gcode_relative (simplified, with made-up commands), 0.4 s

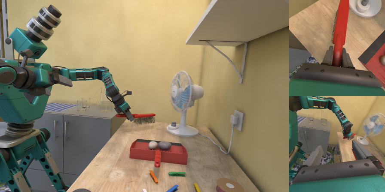R 327 -143 295, 16 95 -27, 91 -4 41, 94. L 549 230 89, 46 36 -81, 63 -78 1, 26. Camera 734 -736 371, -11 98 -14, 99 12 6

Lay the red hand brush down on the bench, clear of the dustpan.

T2 G91 G1 X-14.7 Y35.6 Z-30.4 A0.1 B0.0 C9.8 S0.4
